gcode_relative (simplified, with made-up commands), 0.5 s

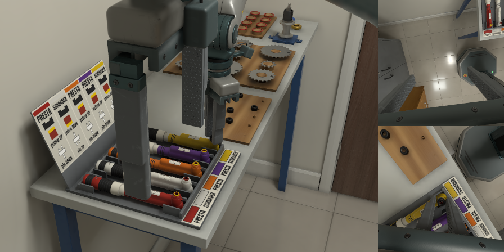R 495 -44 909, 0 0 -100, -74 67 0, 25. L 360 500 1252, 0 0 -100, 0 -100 0, 128. Base. Camera 179 886 1542, 32 -79 -53, -92 -38 1

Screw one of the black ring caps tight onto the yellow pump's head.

T1 G91 G1 X-0.7 Y-0.6 Z-0.7 A-0.1 B0.1 C60.0 S24.7
